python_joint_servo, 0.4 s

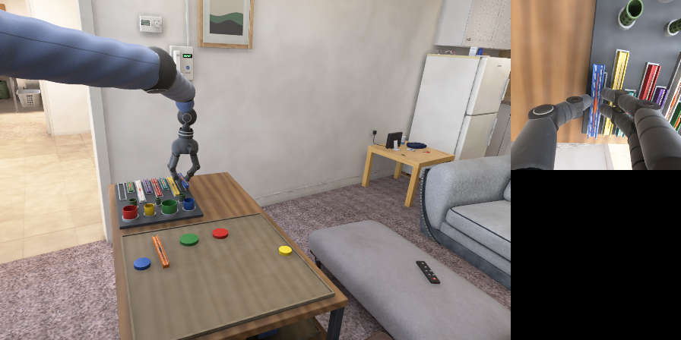R joints 83 3 -106 39 -75 12 -20, 977 -19 64, -7 6 -100, -84 54 8, 14, tips 0 -19 176, 15 18 178, -15 17 178. Torso joints 795. Base. Camera -41 -923 616, 82 45 -35, 49 -87 5
arm.servo_j([1.441, 0.059, -1.846, 0.685, -1.304, 0.212, -0.343])
arm.gripper.move(0.014)
arm.move_thumb(0.000, -0.019, 0.176)
arm.move_index(0.015, 0.018, 0.178)
arm.move_middle(-0.015, 0.017, 0.178)
torso.move(0.795)
base.move(0.000, 0.000, 0.000)

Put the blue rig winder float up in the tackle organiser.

arm.servo_j([1.439, -0.003, -1.913, 0.600, -1.274, 0.283, -0.305])
arm.gripper.move(0.000)
arm.move_thumb(0.000, -0.012, 0.174)
arm.move_index(0.015, 0.012, 0.176)
arm.move_middle(-0.015, 0.011, 0.176)
torso.move(0.799)
